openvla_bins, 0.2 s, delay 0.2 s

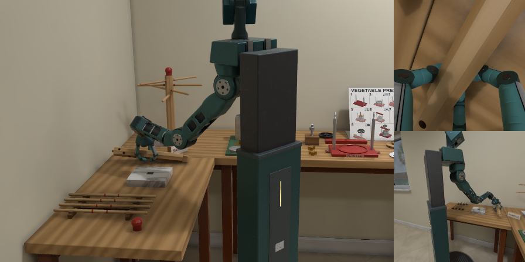R -239 137 2369, 7 87 49, -15 49 -86, 30, tips 0 -33 151, 17 10 146, -15 9 145. Base. Camera 778, -3 -96 -27

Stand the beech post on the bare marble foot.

128 112 124 128 128 128 26 128 128 128 128 128 128 128 128 128 128 128 128
